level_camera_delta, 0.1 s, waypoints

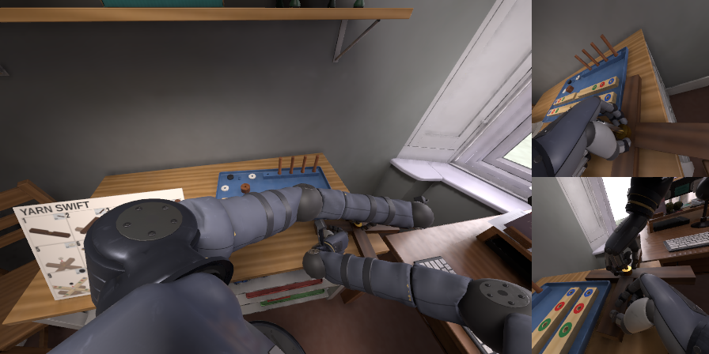R 238 605 354, -1 60 80, 100 -1 3, 1, tips 19 34 124, 17 56 124, 6 44 73, -10 41 65, -21 39 58. L 356 596 370, 0 100 1, 55 0 -84, 24, tips 14 -27 124, 24 -64 125, 7 -68 125, -10 -41 66, -21 -39 59. Base. Head 46 44. Camera 639, 0 69 72, 100 0 0

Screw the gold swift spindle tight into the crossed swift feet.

R498512499497500501504t497499501i498505502m500500500r500500499l501500500 L500503501499519500496t501496499i499502499m500503500r500500500l500500500 B500500500
